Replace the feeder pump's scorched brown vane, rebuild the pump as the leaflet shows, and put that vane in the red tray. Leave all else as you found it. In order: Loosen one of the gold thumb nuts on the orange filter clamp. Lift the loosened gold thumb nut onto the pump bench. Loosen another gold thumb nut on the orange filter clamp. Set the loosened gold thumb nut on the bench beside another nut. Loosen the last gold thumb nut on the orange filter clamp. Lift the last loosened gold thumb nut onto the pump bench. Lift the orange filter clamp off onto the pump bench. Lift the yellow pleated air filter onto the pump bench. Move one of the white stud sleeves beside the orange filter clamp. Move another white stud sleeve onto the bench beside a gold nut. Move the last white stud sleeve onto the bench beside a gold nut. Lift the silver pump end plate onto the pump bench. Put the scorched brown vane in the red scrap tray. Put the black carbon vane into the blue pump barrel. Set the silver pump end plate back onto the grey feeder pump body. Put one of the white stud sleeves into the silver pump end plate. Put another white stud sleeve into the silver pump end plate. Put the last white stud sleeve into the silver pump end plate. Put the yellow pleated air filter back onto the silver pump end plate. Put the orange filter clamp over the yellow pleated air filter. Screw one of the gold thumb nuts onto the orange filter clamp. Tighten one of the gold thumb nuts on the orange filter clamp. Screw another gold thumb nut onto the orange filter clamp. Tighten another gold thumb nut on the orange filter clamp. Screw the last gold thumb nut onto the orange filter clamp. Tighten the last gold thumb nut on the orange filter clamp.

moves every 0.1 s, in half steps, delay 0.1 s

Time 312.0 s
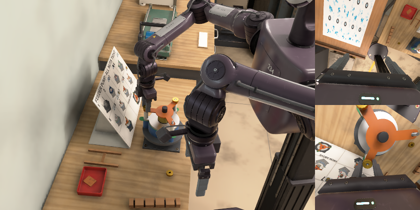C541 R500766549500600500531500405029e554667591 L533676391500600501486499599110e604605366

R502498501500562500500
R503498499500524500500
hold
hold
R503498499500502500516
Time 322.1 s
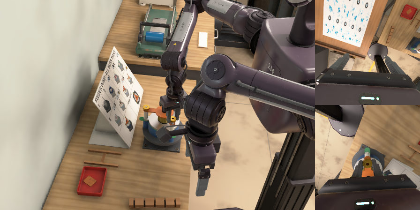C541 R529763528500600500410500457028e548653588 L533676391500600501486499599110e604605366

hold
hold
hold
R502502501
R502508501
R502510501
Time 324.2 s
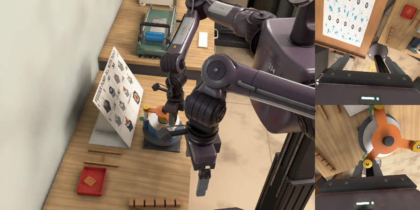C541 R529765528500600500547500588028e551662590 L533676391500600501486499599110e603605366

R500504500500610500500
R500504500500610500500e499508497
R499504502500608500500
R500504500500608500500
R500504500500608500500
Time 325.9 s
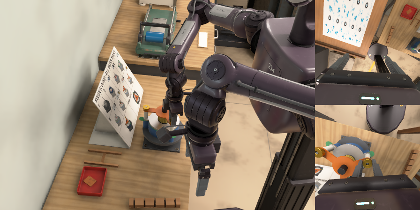C541 R529765528500600500521500402028e554668591 L533676391500600501486499599110e603604366

hold
hold
hold
R502498501500476500500e494492498
R502498501500432500500
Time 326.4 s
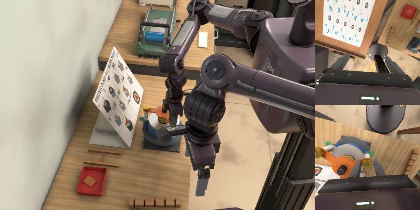C541 R529766528500600500521500402038e554668591 L533676391500600501486499599110e604605366

R503500499500404500500
R503500499500394500500
R502498501500392500500e494492498
R502498501500392500500
R503500499500394500500
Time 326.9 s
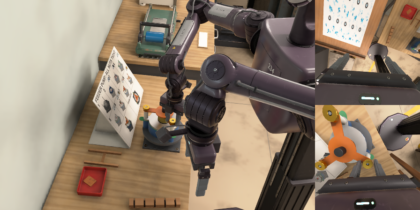C541 R529766528500600500588500452038e553666591 L533676391500600501486499599110e604605366

R503500499500394500500e492490497
R502498501499394502500
R500498500499392502500
R502500501500392500500e492490494
R502498501500394500500
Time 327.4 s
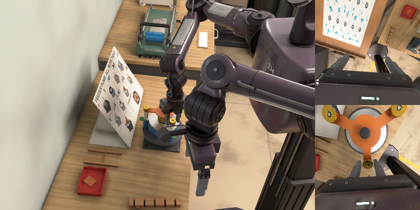C541 R529766528500600500586500551038e552664591 L533676391500600501486499599110e604605366

R503498499500394500500
R503500499500392500500
R503498499500392500500e490490493
R503498499500394500500
R502498501500394500500
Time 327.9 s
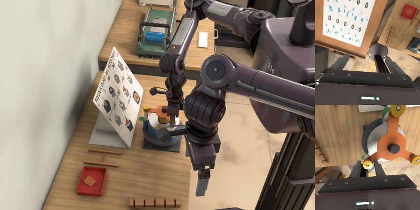C541 R529766528500600500501500600038e550661589 L533676391500600501486499599110e604605366

R502500501500394500500e492490494
R502500501498392499500
R502498501497392501500
R504498501499394502500e493486496
R502498501500394500500
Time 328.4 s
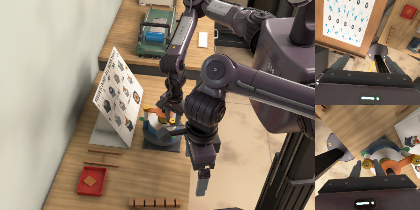C541 R529766528501600500414501552038e549659589 L533676391500600501486499599110e604605366

R500498500500392500500
R502500501500392500500
R503500499500418500500
R503498499500462500500
hold
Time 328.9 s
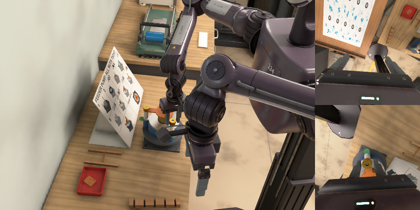C541 R529766528500600500408500460038e547656587 L533676391500600501486499599110e604605366

hold
R502500501
hold
R502500501500500500462
hold
R503498499
hold
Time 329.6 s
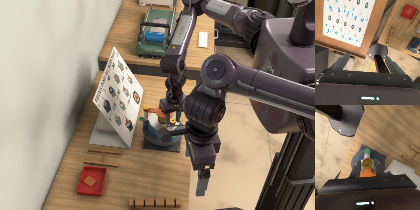C541 R529766528500600500410501456033e547656587 L533676391500600501486499599110e604605366

hold
hold
R500498500500524500500e497498498
R500498500500568500500
R500498500500598500500
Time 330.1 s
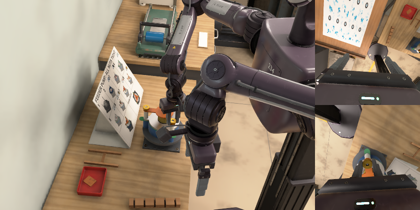C541 R529766528501600500405501470028e547656587 L533676391500600501486499599110e604604366

R500498500500608500500
R500498500500608500500e502506501
R500498500502606501500
R500498500502606501500
R500498500500608500500
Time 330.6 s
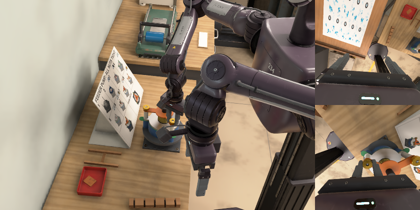C541 R529766528501600500425500566028e549658588 L533676391500600501486499599110e604604366

R500498500500608500500
R500498500502608501500e500508500
R500498500502608501500
R500498500500606500500
R500498500500606500500e499504497
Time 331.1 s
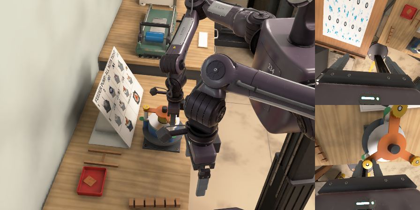C541 R529766528500600499518501598028e551661590 L533676391500600501486499599110e604605366

R500498500502608501500
R500498500502608501500
R500498500500606500500
R500498500500606500500
R500498500500608500500e498506496
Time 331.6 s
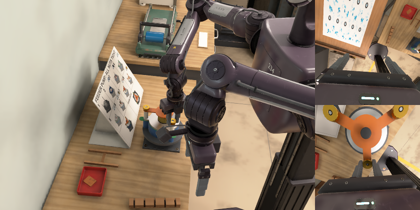C541 R529766528500600500594501535028e552664591 L533676391500600501486499599110e603605366

R500498500500608500500
R500498500500606500500
R500498500500606500500
R500498500500608500500
R500498500500608500500e498504496
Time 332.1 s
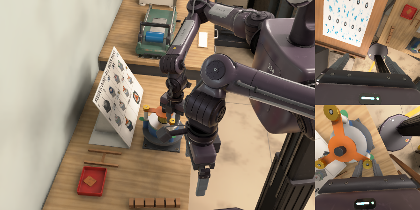C541 R529766528499600500578501437028e553666591 L533676391500600501486499599110e604605366

R500498500500606500500
R500498500500582500500
R500498500500540500500
hold
hold
